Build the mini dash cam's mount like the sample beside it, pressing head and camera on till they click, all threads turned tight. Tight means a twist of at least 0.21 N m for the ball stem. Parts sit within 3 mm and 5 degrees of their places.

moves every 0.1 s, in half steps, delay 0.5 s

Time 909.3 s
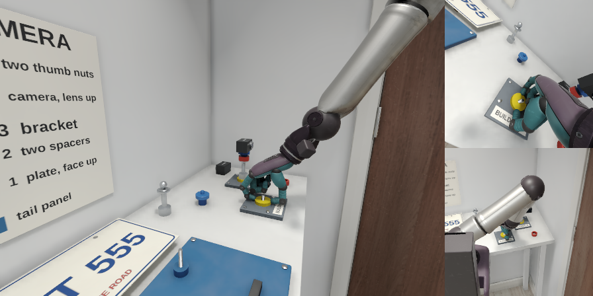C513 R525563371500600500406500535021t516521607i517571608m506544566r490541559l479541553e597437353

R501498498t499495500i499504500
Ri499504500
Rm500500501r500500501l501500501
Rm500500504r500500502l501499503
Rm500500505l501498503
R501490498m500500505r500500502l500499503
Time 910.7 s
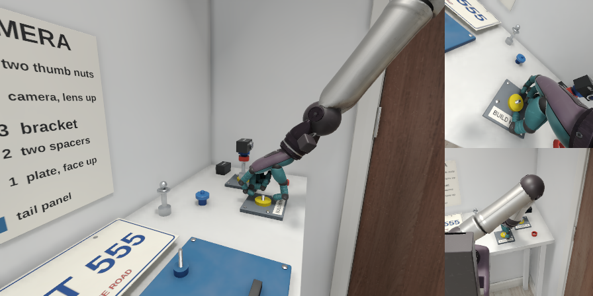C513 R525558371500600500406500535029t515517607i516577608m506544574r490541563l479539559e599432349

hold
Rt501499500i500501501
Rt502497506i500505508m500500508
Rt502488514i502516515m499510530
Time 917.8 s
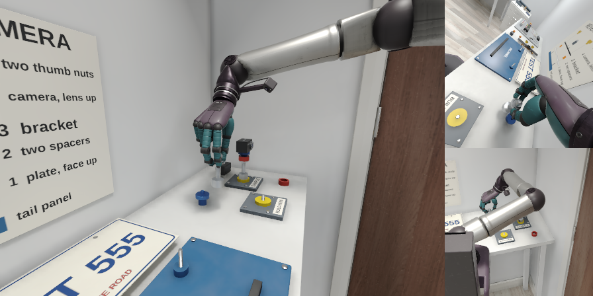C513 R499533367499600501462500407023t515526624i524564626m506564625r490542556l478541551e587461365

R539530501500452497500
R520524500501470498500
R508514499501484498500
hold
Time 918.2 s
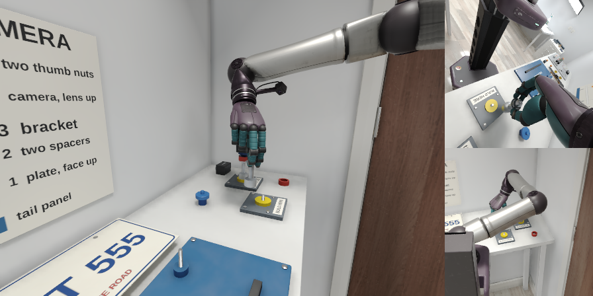C513 R520535370498600500519500402023t515526624i524564626m506564625r490543556l478542550e591463365

hold
hold
hold
R500502500e499510502
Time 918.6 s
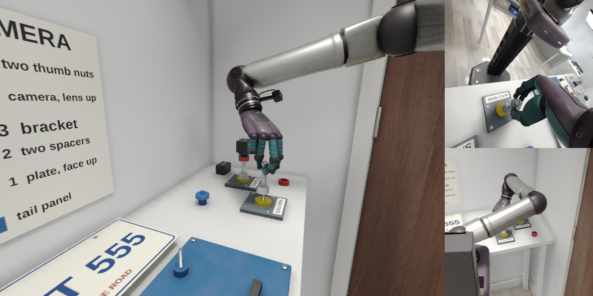C513 R525539370499600500540500409023t515526624i524564626m506564625r490543556l478542550e590464365

R500506500
R500510500
R500510500
R501510498
R501510498
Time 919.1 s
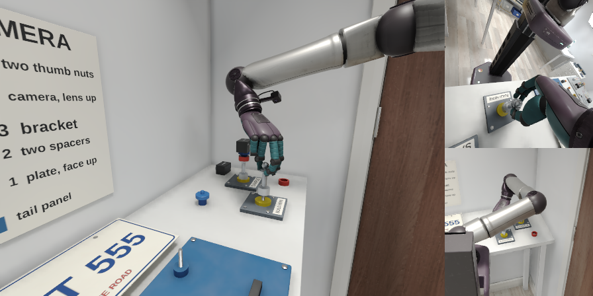C513 R525539370500600500541500409023t515526624i524564626m506564625r490543556l478542550e590464365

R501512498
R500510497
R500506497
R501498498
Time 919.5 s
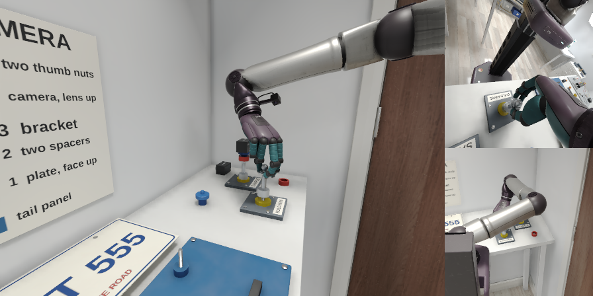C513 R525541371500600500541500409023t515526624i524564626m506564625r490543556l478542550e589466365

hold
hold
R501498498
hold
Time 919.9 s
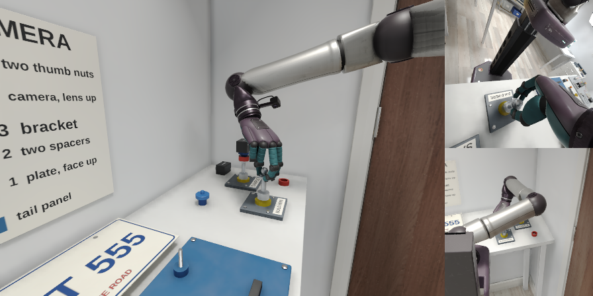C513 R525543370500600500541500409023t515526624i524564626m506564625r490543556l478542550e589467365

hold
R501498498500536500500
R500498497500572500500
R500498497500598500500e572504484
R500496497500608500500
R500498497499610502500
R500498497499610502500
R500498497499610502500e591484458
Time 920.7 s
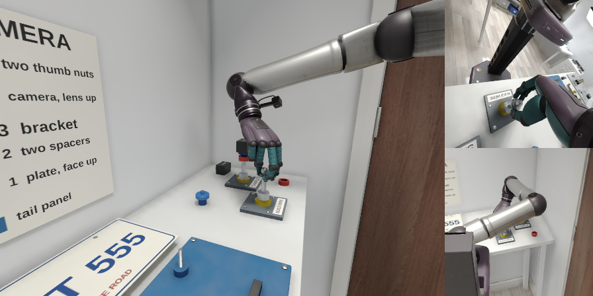C513 R525543370500600500526500403023t515527624i524564626m506564625r490543556l478542550e592466365

R500498497500610500500
R501498498502612501500
R501498498502610501500
R501498498500610503500t503513497i499491497
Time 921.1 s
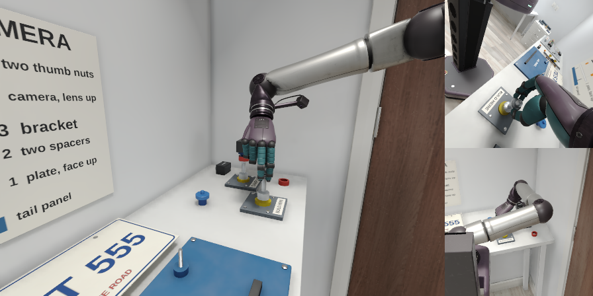C513 R525543370500600500465500407023t514527624i524564626m506564625r490543556l478542550e606465360

R500498500500604503500
R500498500500576503500
R501498498
hold
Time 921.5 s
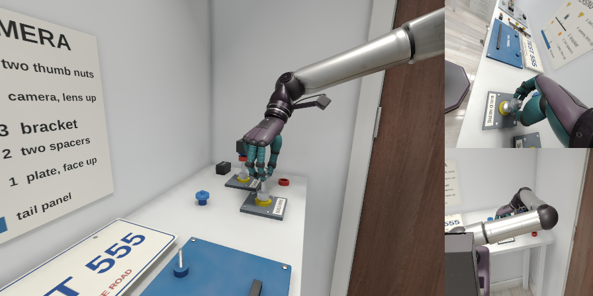C513 R525543370501600500416501446023t514527624i524564626m506565625r490543556l478542550e619459352

hold
hold
R501498498500498500500t502510498i498494498m500495498
R501498498500490500500t501503499i499498499m500498499
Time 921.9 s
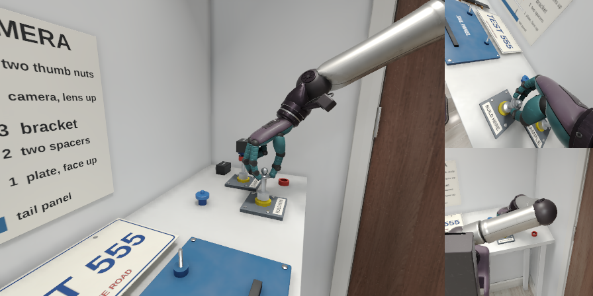C513 R524543370500600500400500491023t515526624i524564625m506564625r490543556l478542550e621446346

R503496500501460498500t500499500i500501500m500501500e510550517
R503494500502426497500t500497500i501503500m500503500
R501490498504400491500t500495500i500504500m500505500
R500486497508390486500i500507500m500506500r500498504l500498504
R496484495516386479500t500498500i499505500r500499504l500499503e417512551
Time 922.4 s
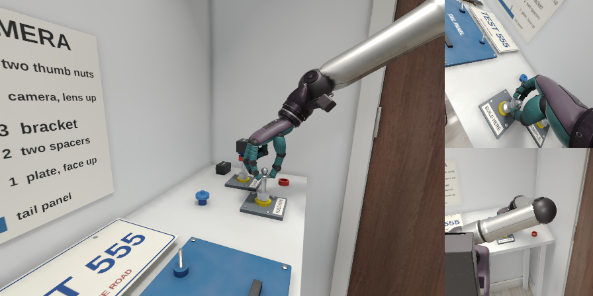C513 R524543370500600500400500492023t515526624i524564625m506564625r490543556l478542550e621446346

R496486492525386476500i500502500r500498507l501498505e412490542
R498488489531386478500l501499503e417478531
R501490488532386484500r500500503e427472521
R503492490526386492500r500500502l500500502e444482515
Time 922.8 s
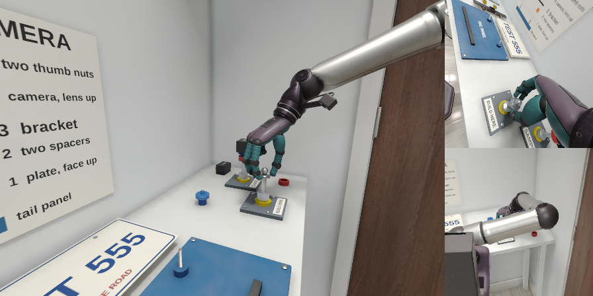C513 R525542371502600502412503452032t515522624i524569626m506569625r490543556l478542551e618456352

R505496494517386498500r500500502e460496513
R507498498508386499500r500500502l500500502e469504512
R508498499503392500500
R506498499501424498500r500500501l501500502
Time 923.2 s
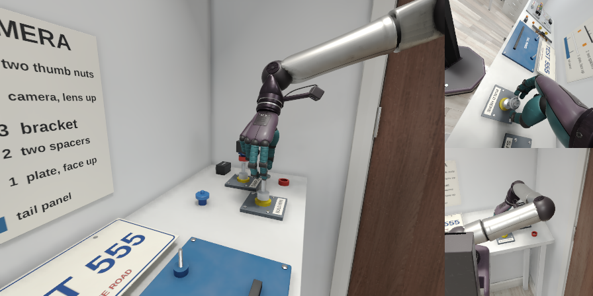C513 R525540371507598520461521410036t515521624i524572626m506572625r490540563l479539556e605454358

R502498497500458500500
hold
hold
hold
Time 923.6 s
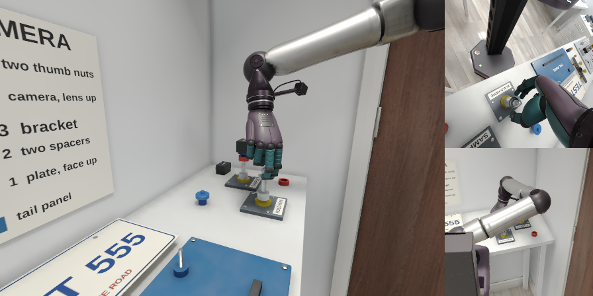C513 R525539370494595530517531406036t515521624i524572626m506572625r490540565l478539558e600454360

hold
R501500498501502498500t500504501i499494500m501495500
hold
Rt500505500i500494500m500495500
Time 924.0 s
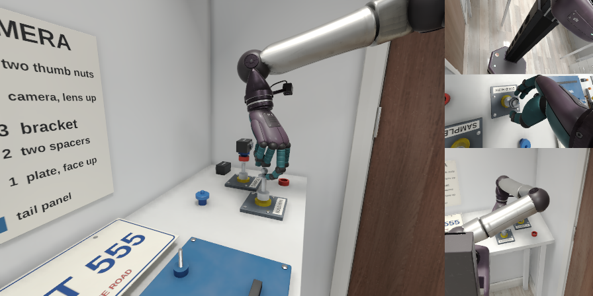C513 R525539370484595527547531418036t515521624i524572626m506572625r490540566l479539560e598454360

R501498498500502500500t500506500i500494500m500494500
Rt500506500i500494500m500495500
Rt500505500i500494500m500494500
R500498497500502500500t500506500i500494500m500494500
Rt500506500i500494500m500494500
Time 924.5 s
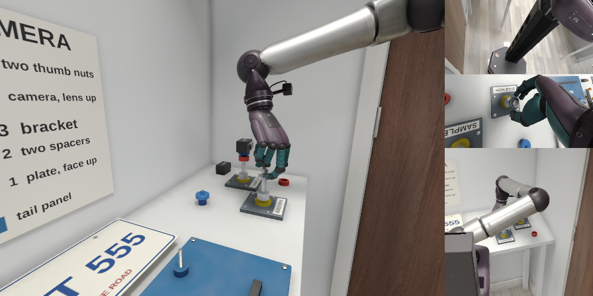C513 R525539370485595527547531417028t515525625i523567626m507568625r490540566l479539560e597454360

R500500497500502500500t500506499i500497499m500499499
R501500498502504501500t500505498i499496498m500497498
R501500498502512501500t500511496i498493497m499494497r500500497l500500498
R500498497500528500500t501517494i498490497m499491496e508504499
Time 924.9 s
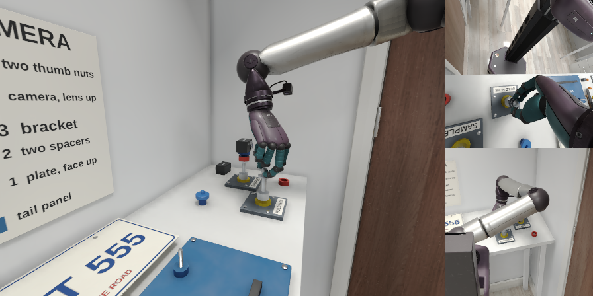C513 R525539370485595527547531417014t515531625i524560626m506561626r490540566l479539560e598454360

R498498496500560500500t502517494i498490497m499491496r500500497l501500497
R494498495500592500500t502517494m500491496r500500497
R494498495500618500500t503517494r500500497l501500497e528484486
R492498497499632502500r500500497e534480481
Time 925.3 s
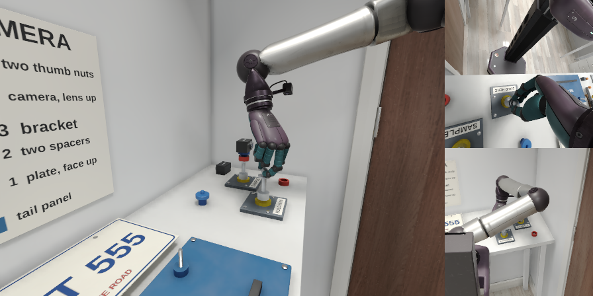C513 R525539370485595527545531416010t515534625i524558626m507560625r490540566l479539560e598453360

R493498500500638503500r500500497l500500498e535472476
R492498501500642503500l500500498
R492498504500642500500r500501497l500500498e522444467
R494498505500642500500e509430462
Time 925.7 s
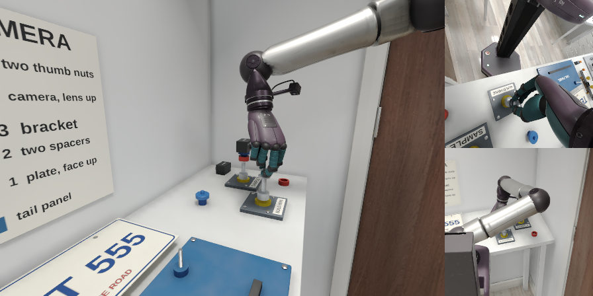C513 R525539370497595531512531406008t514535624i524557626m506559625r490540562l480539556e600452359

R497498508500640500500e492416457
R498498509502640501500r499501499l500501499e470400450
R500496510502636501500
R500496510502632501500
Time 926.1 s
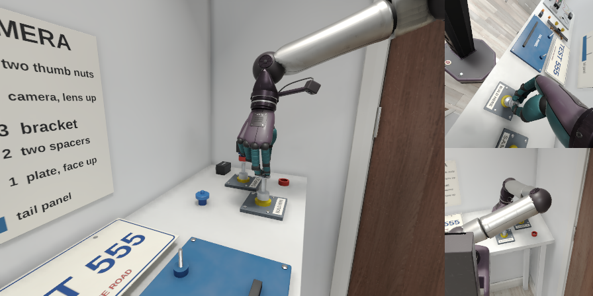C513 R524539370520595524441531426008t515535624i524557626m506559625r491540559l479539553e605446355

R503494510502628501500t503517494i498490496m499492497r500501499l500501499
R503494510502624501500
R504494508502622501500
R507494508502622501500e364434429
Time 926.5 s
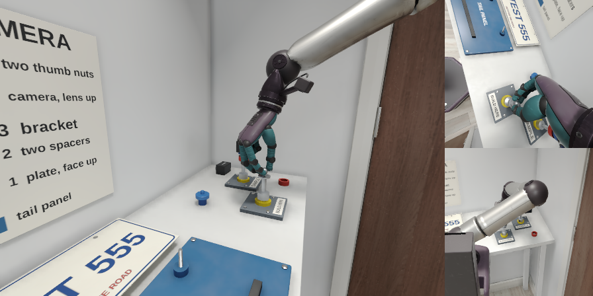C513 R524539370532595502405532492008t515535624i524557626m507559625r490541557l479540552e601431347

R508494506502624501500e367452431
R509496504503626500500e376468435
R510498503503632500500
R510498500501638498500
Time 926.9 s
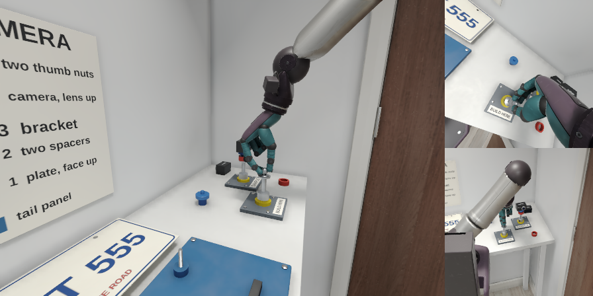C513 R524539371525595480425532558008t515535624i524556626m506558625r490542556l478541551e582414336

R512498497500642500500
R512500494500642500500e434508478
R510500493500642500500e447512491
R508500489500642497500e454516501
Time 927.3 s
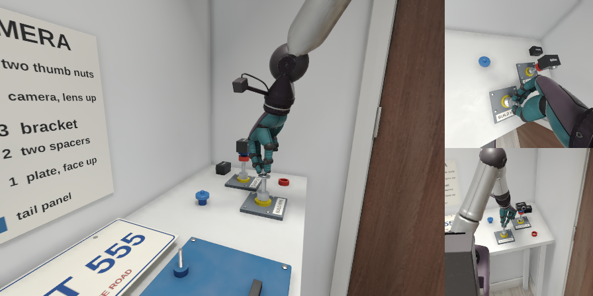C513 R524539371506595469482531593007t515535624i524556626m506558625r490542556l478541551e560407325

R507500488498642499500
R504500488498642499500
R502500487500640500500
R501500488500640500500e477522518
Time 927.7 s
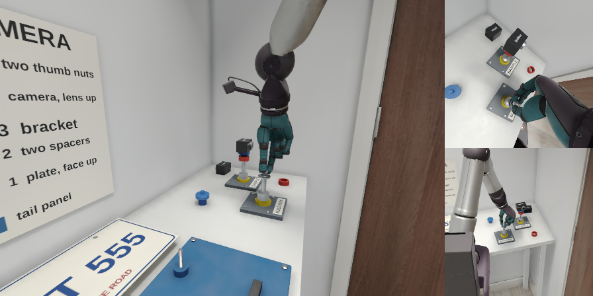C513 R525539371481595475555531577007t515535624i524556626m506558625r490542556l478541551e548408321

R498500489500640500500e484522521
R499500492497634500500e478520513
R499500494497596500500
hold
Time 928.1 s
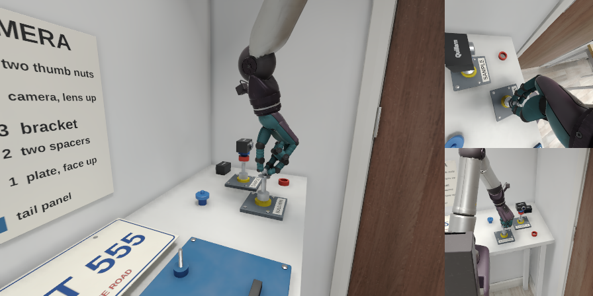C513 R525539371469595497594531512007t515535624i525556626m506558625r490542556l478541551e542411322

hold
hold
R501500498502500501500
hold
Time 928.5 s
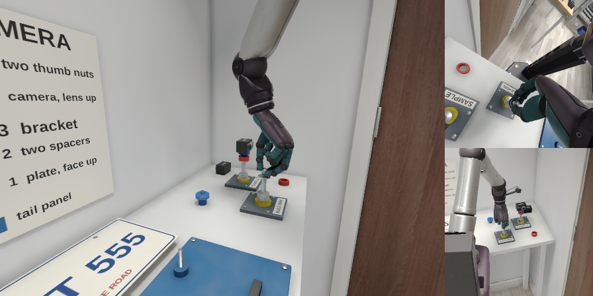C513 R525539370476595520574531441007t515535624i525556625m506558625r490542556l478541551e538414324

hold
hold
R501500498500484500500t502509497i498495498m500497498
R503498500500464500500t500499500i500499500m500499500
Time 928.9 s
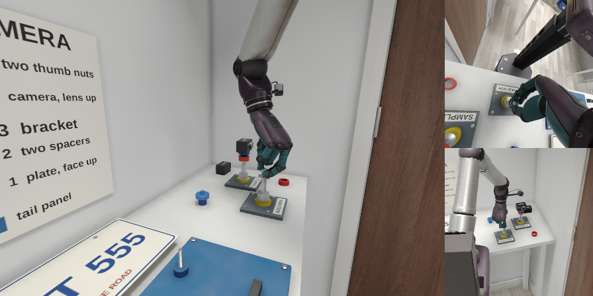C513 R525539370479595522565531431007t515535624i525556625m506558625r490542556l478541551e538414324

R503498500500428500500t500498500i500502500m500502500
R503496502500396500500t500497500i500504500m500505500
R502496504500374500500t499495500i500508500m500507500r500499502l500499501
R502496507500364500500i499508499m500505500r500498506l500498505
R502498507500360500500t500498500i499504499r500500505l500499504
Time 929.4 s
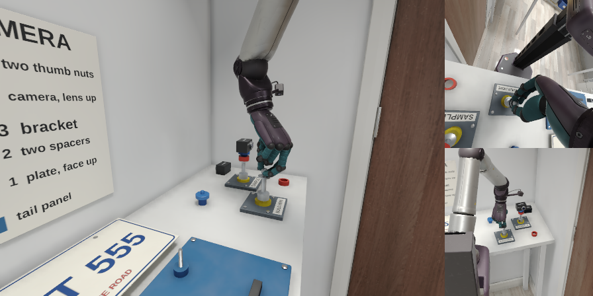C513 R525539370478595522568531433008t515534624i524557626m506558625r490542556l478541551e538414323

R500498507500360500500i499501500r500499503e533478489
R498498506502360501500t500501500i500499500m501500500r500500502l501500502
R496496505502360501500r500500502
R496498505503360500500i500499500r500500502
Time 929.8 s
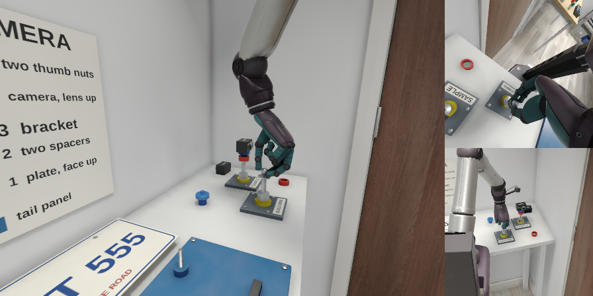C513 R525539370470595506593531481019t515529624i525563626m506564625r490541557l478540552e539411320

R496496505501360498500r500500502l500500502e558488516
R495498504501362498500r500500502
R495496504500364500500r500500502l500500502
R494496501502368501500
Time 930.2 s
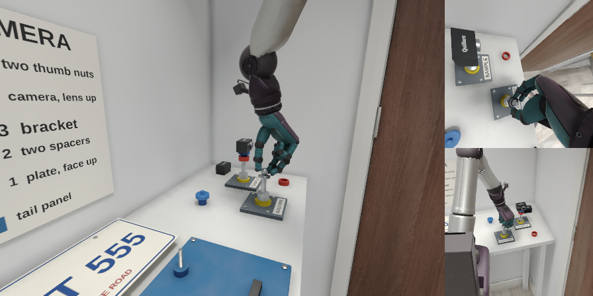C513 R525539371474595482577531555021t515529624i524565625m506565625r490541562l478540556e545408319

R494494501502372501500
R496496499502376501500e635532566
R496496499500378500500
R497496498499380502500
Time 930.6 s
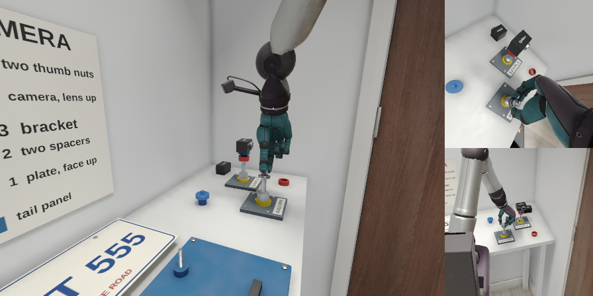C513 R525539371496595469513531594021t515529624i524565625m507565625r490541565l478539558e556406323

R498496496499378502500
R499498492500374503500
R500500490500370503500
R501502488500366503500e587616560
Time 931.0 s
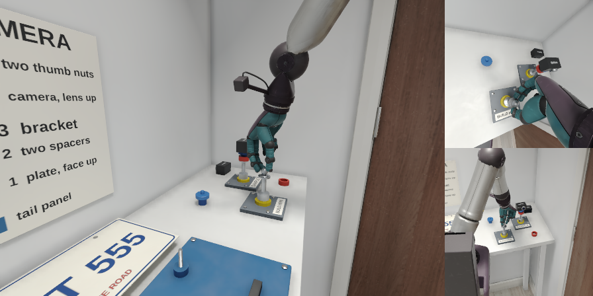C513 R524538371519595475446531578021t515529624i524565625m507565625r490541566l478539559e576411333

R501502488499362502500e563614557
R503502490500360500500e535604551
R504500491500360500500e509588544
R506500489500360500500e493572540
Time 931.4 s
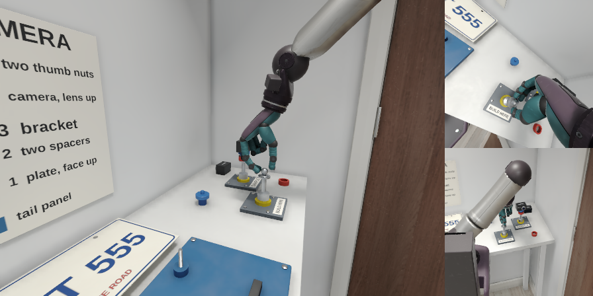C513 R524538371531595492408532523021t515529624i524565625m507565625r490541566l478539559e597425344

R507500490500360500500e479558534
R508502493500360500500e470544530
R508502496500360500500e466534525
R508502499500360500500e464524521
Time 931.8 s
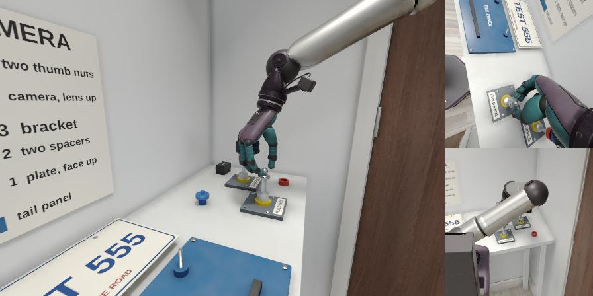C513 R524539371526595516419531450021t515529624i524565625m507565625r490541566l478539559e605443353

R508502499501366498500
R506502499501404498500
R504500498
hold
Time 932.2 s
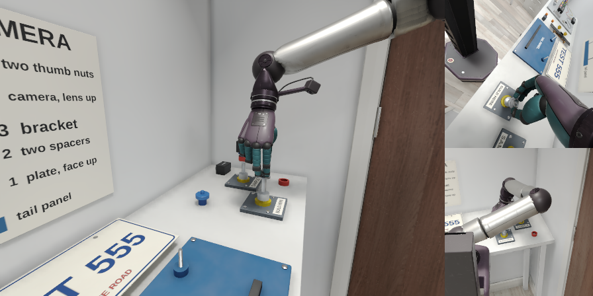C513 R525539370506595531480531407021t515529624i524565625m507565625r490541566l478539559e602452358

hold
hold
Rt500505500i500496500m500496500
hold
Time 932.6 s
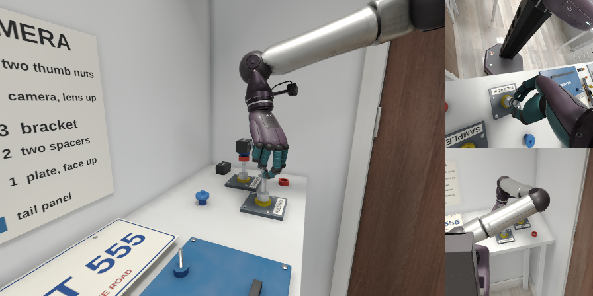C513 R525540370485595528544531416021t515529624i524565625m507565625r490541566l478539559e598453360

R500498497500502500500t500505500i500495500m500495500
Rt500500499i500495500m500495500
Rt500500499i500495500m500495500
R501500498500504500500t500502500i500499500m499500500
